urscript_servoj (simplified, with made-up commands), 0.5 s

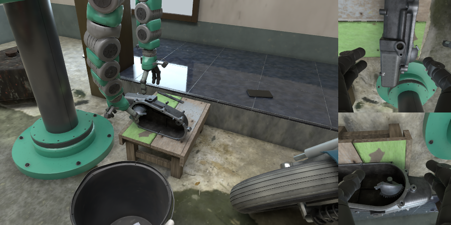R joints 15 33 -13 24 -49 -9 -117, 428 -74 334, -1 43 -90, -99 10 6, 100, tips 0 -59 146, 12 58 147, -12 58 147. L joints -18 27 0 25 1 -1 100, 497 66 428, 1 0 -100, -13 -99 0, 94, tips 0 56 145, 12 -55 146, -12 -55 146. Camera 826 -808 903, -22 80 -55, 96 28 3
right: servoj([0.2674, 0.5806, -0.2310, 0.4195, -0.8525, -0.1623, -2.0383])
right: rq_move(54)
right: set_thumb([0.000, -0.059, 0.146])
right: set_index([0.012, 0.058, 0.147])
right: set_middle([-0.012, 0.058, 0.147])
left: servoj([-0.3201, 0.4710, -0.0002, 0.4428, 0.0151, -0.0158, 1.7411])
left: rq_move(65)
left: set_thumb([0.000, 0.056, 0.145])
left: set_index([0.012, -0.055, 0.146])
left: set_middle([-0.012, -0.055, 0.146])

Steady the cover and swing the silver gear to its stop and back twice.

right: servoj([0.2672, 0.5805, -0.2309, 0.4196, -0.8514, -0.1623, -2.0395])
right: rq_move(53)
right: set_thumb([0.000, -0.058, 0.146])
left: servoj([-0.3191, 0.4613, 0.0005, 0.4474, 0.0168, -0.0107, 1.7363])
